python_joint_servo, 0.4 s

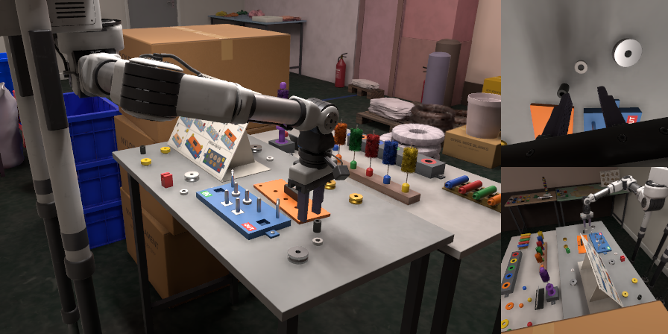R joints 97 96 -105 104 -85 73 84, 580 -344 70, 0 5 -100, -98 -21 -1, 39. Torso joints 682. Base. Camera -27 -1035 550, 50 78 -38, 84 -55 0
arm.servo_j([1.689, 1.677, -1.834, 1.824, -1.478, 1.281, 1.462])
arm.gripper.move(0.039)
torso.move(0.682)
base.move(0.000, 0.000, 0.000)

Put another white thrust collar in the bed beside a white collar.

arm.servo_j([1.655, 1.637, -1.895, 1.741, -1.551, 1.239, 1.388])
